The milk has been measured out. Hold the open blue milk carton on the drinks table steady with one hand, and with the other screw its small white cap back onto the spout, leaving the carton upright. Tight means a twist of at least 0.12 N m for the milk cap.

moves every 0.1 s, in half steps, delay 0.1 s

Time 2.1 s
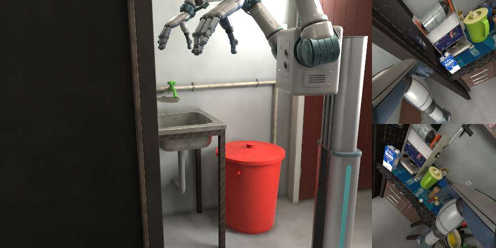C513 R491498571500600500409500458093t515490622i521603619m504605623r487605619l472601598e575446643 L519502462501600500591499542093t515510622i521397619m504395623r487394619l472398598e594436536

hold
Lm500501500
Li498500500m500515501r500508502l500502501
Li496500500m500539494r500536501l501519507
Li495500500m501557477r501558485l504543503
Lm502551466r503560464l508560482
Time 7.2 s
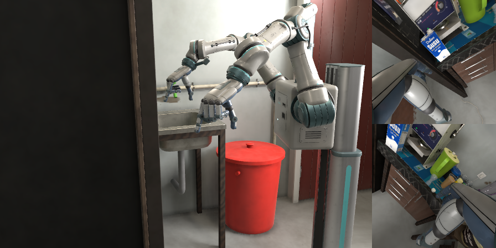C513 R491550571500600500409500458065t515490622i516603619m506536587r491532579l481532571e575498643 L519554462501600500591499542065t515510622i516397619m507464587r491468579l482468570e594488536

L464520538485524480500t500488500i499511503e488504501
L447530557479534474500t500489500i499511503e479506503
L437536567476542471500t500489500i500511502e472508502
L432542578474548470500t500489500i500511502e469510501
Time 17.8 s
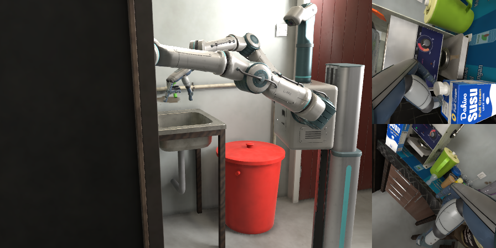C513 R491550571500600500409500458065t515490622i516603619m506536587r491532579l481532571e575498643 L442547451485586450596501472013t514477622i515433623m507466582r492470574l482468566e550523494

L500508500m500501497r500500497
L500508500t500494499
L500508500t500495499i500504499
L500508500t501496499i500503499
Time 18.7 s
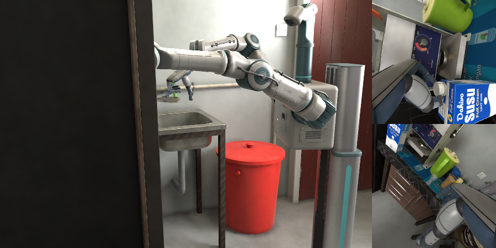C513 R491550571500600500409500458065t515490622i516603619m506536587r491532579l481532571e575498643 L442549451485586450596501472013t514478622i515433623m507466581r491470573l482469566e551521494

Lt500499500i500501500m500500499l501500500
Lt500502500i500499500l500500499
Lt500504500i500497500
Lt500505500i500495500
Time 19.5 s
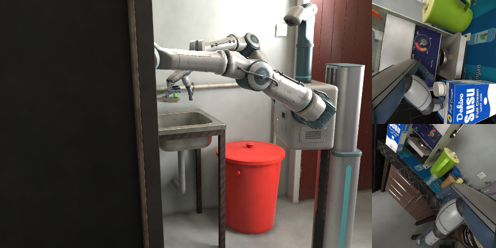C513 R491550571500600500409500458065t515490622i516603619m506536587r491532579l481532571e575498643 L442549451485586450596501472025t514484622i515423623m507465583r491469575l481468566e551521494

Lt500499500l501500504
Lm500500502
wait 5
L502498501
L506480501
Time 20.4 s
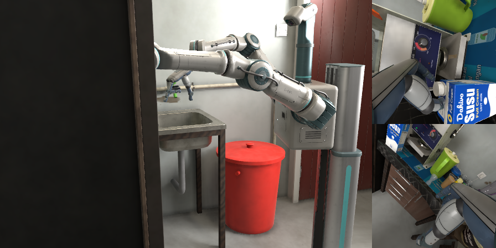C513 R491550571500600500409500458065t515490622i516603619m506536587r491532579l481532571e575498643 L442549451485586450596501472026t515483622i515422623m506464587r491468579l482468570e551521494

L514464504
L531470510
L549486514
L559492515
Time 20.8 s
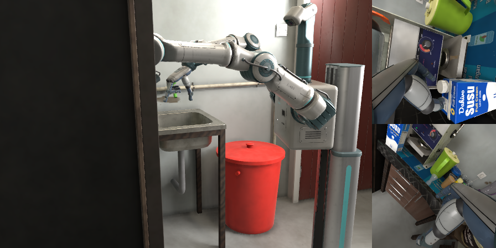C513 R491550571500600500409500458065t515490622i516603619m506536587r491532579l481532571e575498643 L446544452485586450596501472026t515483622i515422623m506464587r491468579l482468570e555515495

L575496520e576420527
L594500525e593418533
L600508519493504501500
L590520505480510504500
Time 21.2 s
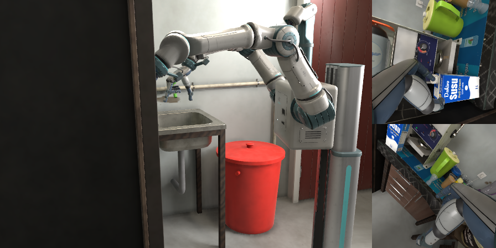C513 R491550571500600500409500458065t515490622i516603619m506536587r491532579l481532571e575498643 L464543457484585450596502472026t515483622i515422623m506464587r491468579l482468570e572497501

L561538484467518509500
L526550468456526513500
L507548470459526512500
L501532483471520510500
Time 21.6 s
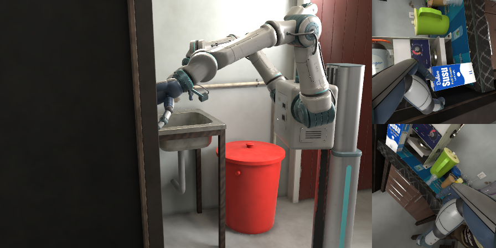C513 R491550571500600500409500458065t515490622i516603619m506536587r491532579l481532571e575498643 L474550452468567433590500457026t515483622i515422623m506464587r491468579l482468570e588489500

L504522491480516510500
L503518493480516508500
L502520490480516508500e506506478
L503534495477526516500e501508479
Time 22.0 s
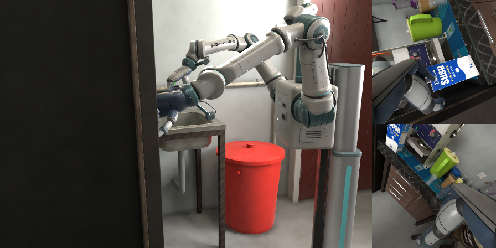C513 R491550571500600500409500458065t515490622i516603619m506536587r491532579l481532571e575498643 L475554450455552428584498446026t515483622i515422623m506464587r491468579l482468570e591491492

L504548502472538522500e497516465
L503554508469544527500e481524465
L501556512471546533500e462530469
L496552518476544533500e448536471
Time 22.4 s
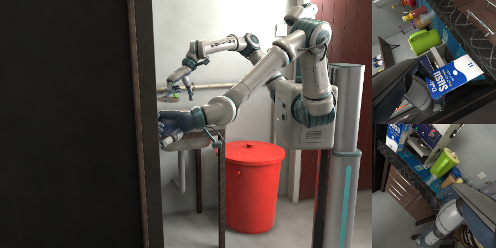C513 R491550571500600500409500458065t515490622i516603619m506536587r491532579l481532571e575498643 L474563451428528436566498425026t515483622i515422623m506464587r491468579l482468570e589494487

L492548521481542531500e442544468
L488538516485534526500e453548464
L484526510491526520500
L488514506494516513500
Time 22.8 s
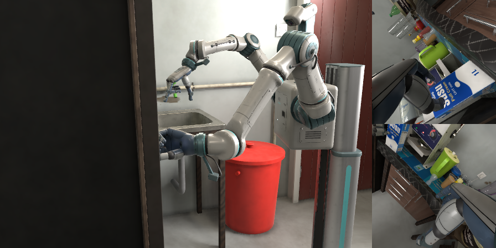C513 R491550571500600500409500458065t515490622i516603619m506536587r491532579l481532571e575498643 L472571456410504457543499410026t515483622i515422623m506464587r491468579l482468570e579502480

hold
L500500500
hold
hold
